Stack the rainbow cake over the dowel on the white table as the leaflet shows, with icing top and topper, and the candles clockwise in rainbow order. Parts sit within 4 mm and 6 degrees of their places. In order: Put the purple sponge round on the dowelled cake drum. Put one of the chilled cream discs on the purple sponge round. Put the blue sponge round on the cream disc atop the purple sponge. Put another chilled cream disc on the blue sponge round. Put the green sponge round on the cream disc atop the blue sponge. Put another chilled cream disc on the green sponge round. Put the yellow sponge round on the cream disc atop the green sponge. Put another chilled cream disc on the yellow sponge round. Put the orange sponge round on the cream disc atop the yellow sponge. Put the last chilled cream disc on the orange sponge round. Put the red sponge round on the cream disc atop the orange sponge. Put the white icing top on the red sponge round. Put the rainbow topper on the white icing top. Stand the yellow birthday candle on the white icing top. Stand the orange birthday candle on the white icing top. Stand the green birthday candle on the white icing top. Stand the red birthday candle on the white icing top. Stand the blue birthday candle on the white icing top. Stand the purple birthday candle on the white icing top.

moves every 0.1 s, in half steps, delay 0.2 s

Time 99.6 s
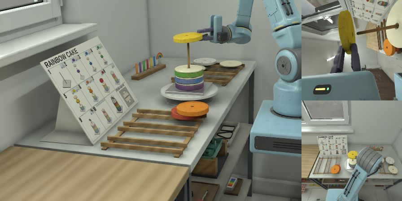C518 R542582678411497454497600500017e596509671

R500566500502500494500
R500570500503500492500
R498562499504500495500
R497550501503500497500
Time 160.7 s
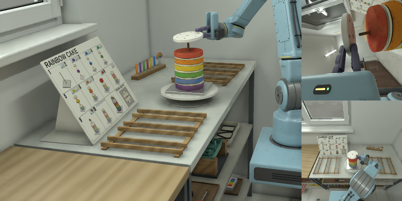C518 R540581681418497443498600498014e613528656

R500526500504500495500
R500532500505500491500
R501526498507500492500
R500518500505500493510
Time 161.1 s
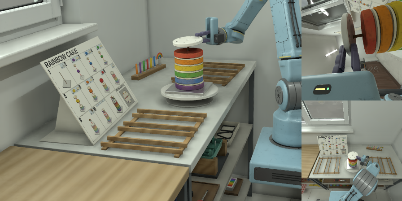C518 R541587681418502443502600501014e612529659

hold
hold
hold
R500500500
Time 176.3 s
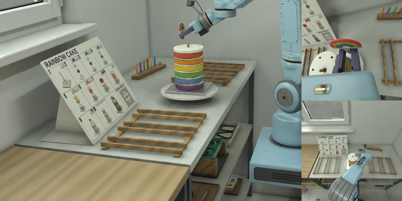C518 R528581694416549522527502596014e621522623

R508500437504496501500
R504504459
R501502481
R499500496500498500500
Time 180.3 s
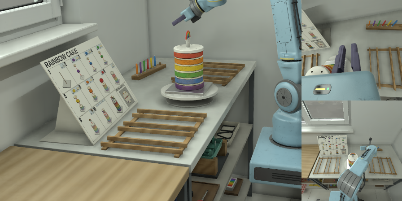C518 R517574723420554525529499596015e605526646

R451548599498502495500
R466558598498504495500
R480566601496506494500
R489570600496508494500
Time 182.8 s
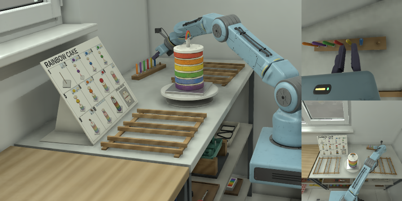C518 R498626790431565532542499591015e571581703

R487510500
hold
hold
R500500500500500500492
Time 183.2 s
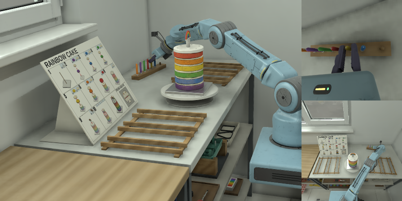C518 R495629791431564532542499591015e569585703

hold
hold
hold
hold
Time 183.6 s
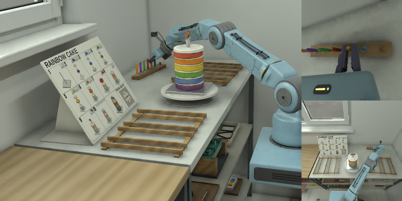C518 R495629791431564532542499591008e569585703

R500500500500500500497
hold
hold
R500492500
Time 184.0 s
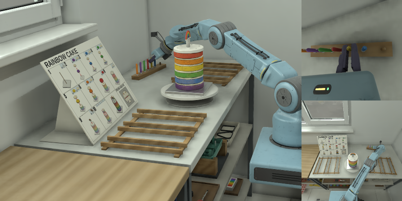C518 R495629791431564532542499591008e569585703

R500484500
R500476500
R503472499
R514464486499494496500
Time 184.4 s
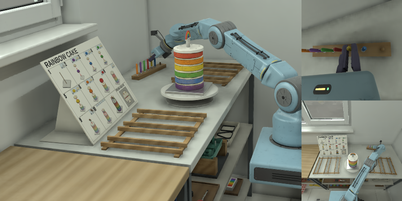C518 R495626791431564532542499591008e569584703

R524456470497486490500
R531450450497480486500
R532444431495474483500
R530434411495470485500
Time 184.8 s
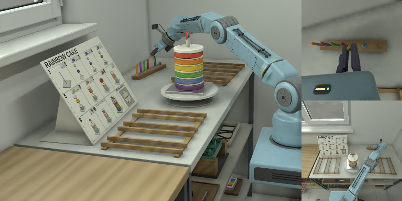C518 R499617785432569525533498594008e572576700

R525436403496468488500
R521432390497464490500e536420449
R517434389496464492500
R518438387496464494500
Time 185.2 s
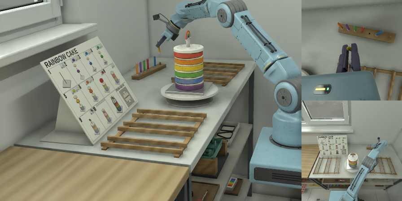C518 R505601761435576505507499600008e578558689

R515440382497464497500
R516444385498464499500
R520446382497464501500
R523450379497464503500
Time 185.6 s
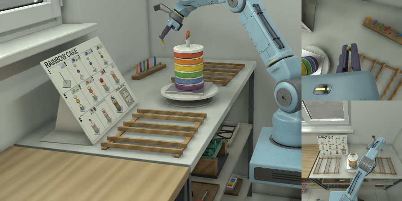C518 R508589739437577489484500599008e586544677

R526456382497464503500
R531458379496464505500
R535462381495466507500
R536468383494466506500
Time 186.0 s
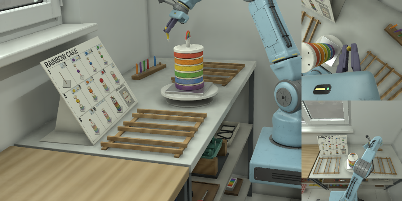C518 R515578710440574469456501590008e594534663

R535478398493468508500
R532488412492470510500
R528496429494474511500
R518504451495478509500
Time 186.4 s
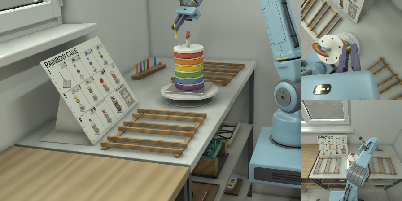C518 R522574690443569455439501579008e602528651

R511506470495482507500
R503506486
R500502494497496501500
hold
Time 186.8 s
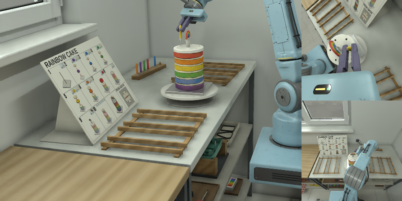C518 R524575683446565447429499571008e604527649

hold
R500508500
R498514499
R498516499
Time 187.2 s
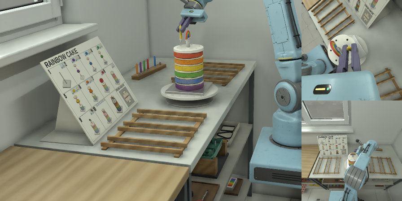C518 R524575683446564446429500570008e604527649

R500514500
R500514500
R500514500
R500512500
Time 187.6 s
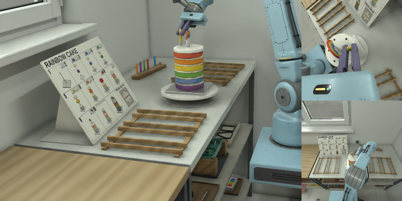C518 R524578682446564446429500570008e603527650

R500506500500500500507
hold
hold
R500500500
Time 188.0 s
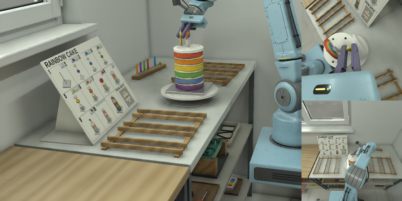C518 R524580682446564446429500570015e603527650

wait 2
R502494505
R506488513
R515480518
R519476524500502500500
R510482538503506499500
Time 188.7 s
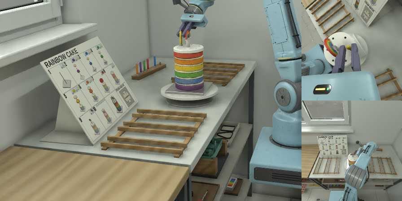C518 R526578685446564446429500570015e604527651

R497492554503512499500
R482504568500516500500
R470514583501520503500
R455532594501524503500
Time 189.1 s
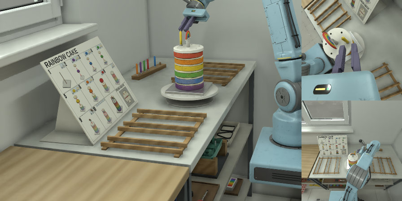C518 R526575694443565450433499575015e602529656

R448544602499526502500e465538572
R445556605497528501500e462546576
R446558602497528501500e461548567
R447562600500530500500e459552562
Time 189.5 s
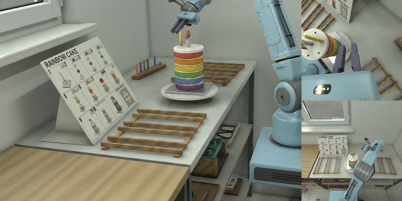C518 R516583715435565460447499585015e595537671

R449564600500530500500
R451566599499530502500
R449572599500532500500
R452572591500532500500
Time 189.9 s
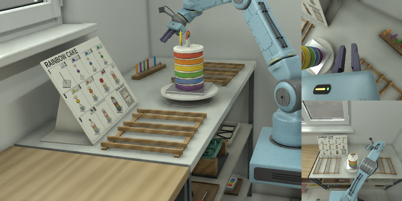C518 R505596737428564474467500594015e585550685

R453568583502528501500
R456562573502526501500
R461550554502524501500
R468536535502520501500
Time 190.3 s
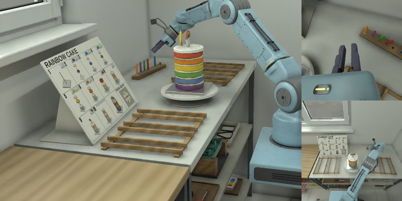C518 R494614758424565492490500600015e575565694

R473528522502514501500
R486512510
R497502503500504500500
hold
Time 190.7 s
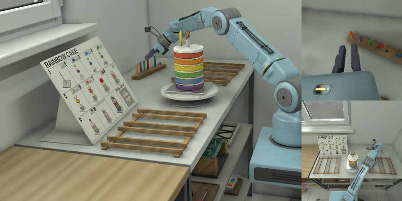C518 R489619763424565501500499600015e571571695

R498500499
R496502501
R483512500
R470526500
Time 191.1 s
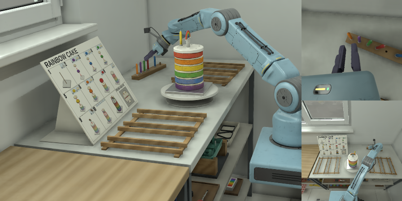C518 R488619764424565501502500600015e570571695

R464532500
R465530502
R468526501
R477522500
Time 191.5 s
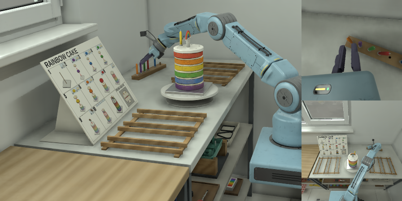C518 R482625764424565501501500600015e566578697

R485512499
R491510497
R495504496
hold
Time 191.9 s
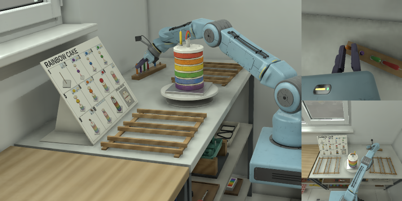C518 R477629763424565501501500600015e563582697

hold
R500500500500500500493
hold
hold
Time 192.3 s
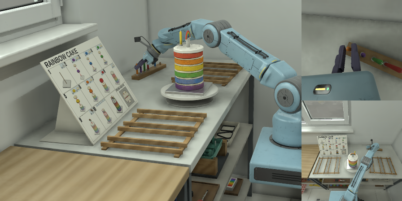C518 R477629763424565501501500600014e563582697

hold
R500500500500500500497
hold
hold
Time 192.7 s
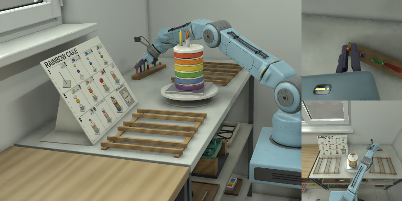C518 R477629763424565501501500600008e563582697

R500492500
R500484500
R501476498
R501470496500498500500
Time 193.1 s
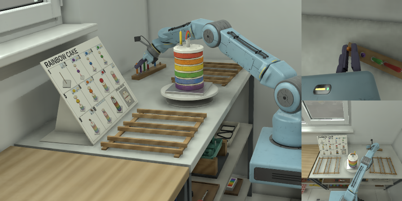C518 R477627763424565501501500600008e563581697

R507460481501492498500
R516450463499486496500
R524438441498480495500
R528430423498474493500
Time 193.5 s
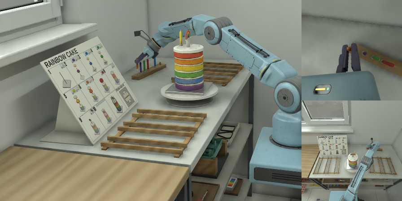C518 R479617757425566496494500600008e564576694

R530424407498468495500
R526426399498464495500
R529430396497464497500
R529430391499464497500
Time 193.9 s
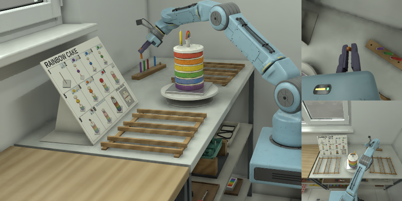C518 R485601737431569478471502596008e570561686

R535432391498462499500e538442459
R537438392498462499500e542446460
R543440392500464500500
R546444391500464500500
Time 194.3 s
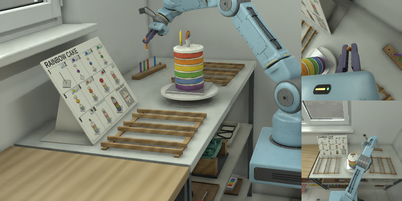C518 R493587714439568460446502584008e578547676

R553448394500464500500
R557454397500466500500
R561462401497466501500
R565474409497468501500
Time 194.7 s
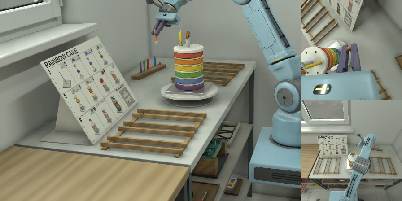C518 R503577693450568447429501570008e588536664

R563486421497470503500
R556496435497472503500
R541508457495476502500
R530512470497482503500
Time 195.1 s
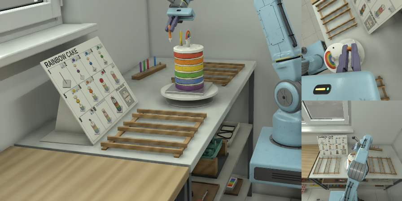C518 R516573676461566436415500553008e597530654

R516508486497490503500
R504502495
hold
hold
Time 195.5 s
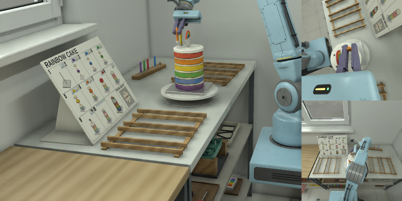C518 R520575672465564432411500545008e598529653

R500506500501500498500
R500512500
R500514500
R500514500
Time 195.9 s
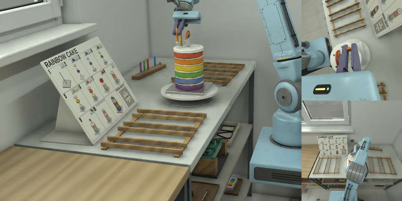C518 R520576672466565432411500545008e598529653

R500514500
R500514500
R500510500
R500506500500500500507
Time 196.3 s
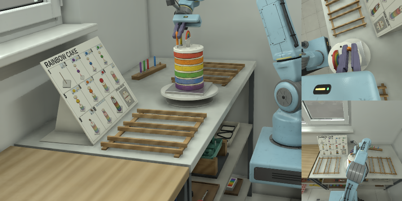C518 R520579672466565432411500545008e597529653

hold
R499502502
hold
R500500500
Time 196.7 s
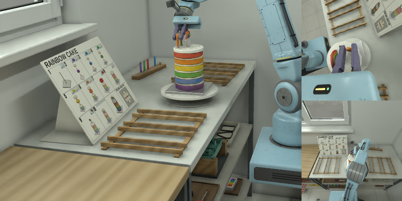C518 R520580672466565432411500545015e597529654

hold
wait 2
R500494506
R501488515
R506480524
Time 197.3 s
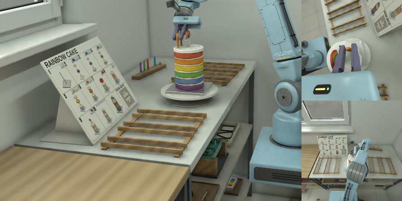C518 R520580672466565432411500545015e597529654

R509474527
R493468531501510504500
R471466538502520507500
R455474554500530511500
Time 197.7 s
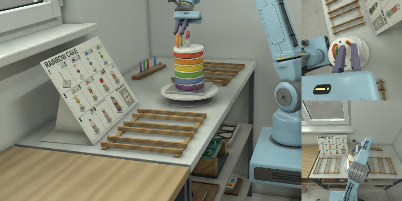C518 R519573679461564434413498550015e597530656

R446488572501540515500
R441502591501546515500
R445516604499548515500
R453536613496548511500
